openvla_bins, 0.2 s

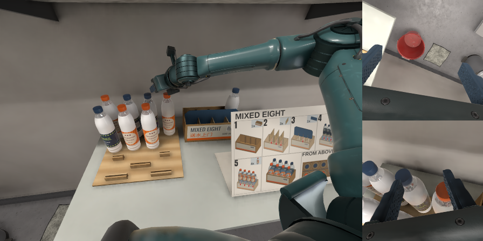R -85 -133 547, -49 1 87, 81 -37 46, 58. L -457 147 113, 0 78 63, -93 23 -28, 110. Base. Head -21 39. Camera 515, 0 -78 -63

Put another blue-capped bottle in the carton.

107 131 126 126 115 115 133 128 128 128 128 128 128 255 128 128 128 128 128
